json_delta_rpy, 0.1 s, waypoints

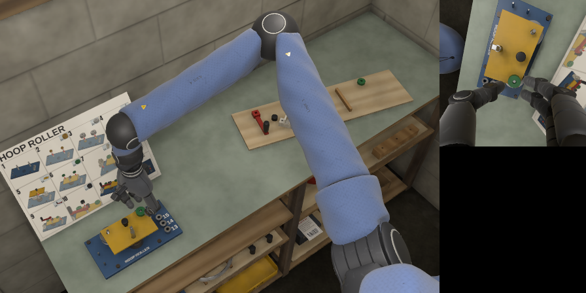R 606 -585 100, 0 0 -100, 77 -64 0, 33, tips 0 -27 176, 15 30 178, -15 26 178. Base. Camera 376 229 1407, 0 -62 -79, -100 2 -2

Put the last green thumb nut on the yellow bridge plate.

{"arm": {"position": {"x": -36.9, "y": -27.1, "z": 23.3}, "rotation": {"roll": 0.1, "pitch": -0.1, "yaw": 0.2}, "grip": 0.21, "thumb": {"thumb_x": 0.0, "thumb_y": 0.2, "thumb_z": 0.0}, "index": {"index_x": 0.0, "index_y": -2.6, "index_z": -0.2}, "middle": {"middle_x": 0.0, "middle_y": 0.1, "middle_z": -0.1}}, "base": {"forward": 0.1, "left": 0.2, "turn_left": 0.1}}
